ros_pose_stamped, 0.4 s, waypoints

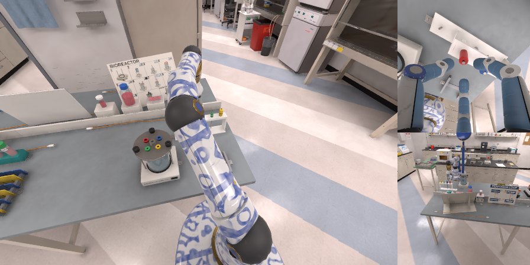R 620 33 194, -1 0 -100, 0 -100 0, 36, tips 0 -26 146, 22 13 146, -23 13 146. Base. Head -12 48. Camera 17 135 689, 66 -14 -74, -21 -98 0
pose: {position: {x: 0.6198, y: 0.0327, z: 0.1939}, orientation: {x: -1.000, y: -0.001, z: 0.003, w: 0.001}}
gripper: {position: 0.0360}
thumb: {thumb_x: 0.0000, thumb_y: -0.0258, thumb_z: 0.1465}
index: {index_x: 0.0224, index_y: 0.0130, index_z: 0.1462}
middle: {middle_x: -0.0225, middle_y: 0.0135, middle_z: 0.1464}
base: {forward: 0.0000, left: 0.0000, turn_left: 0.000}
head: {pan: -0.209, tilt: 0.837}

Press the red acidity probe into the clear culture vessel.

pose: {position: {x: 0.6212, y: 0.0339, z: 0.1673}, orientation: {x: -1.000, y: -0.006, z: 0.003, w: 0.001}}
gripper: {position: 0.0211}
thumb: {thumb_x: 0.0000, thumb_y: -0.0210, thumb_z: 0.1450}
index: {index_x: 0.0168, index_y: 0.0099, index_z: 0.1442}
middle: {middle_x: -0.0164, middle_y: 0.0098, middle_z: 0.1444}
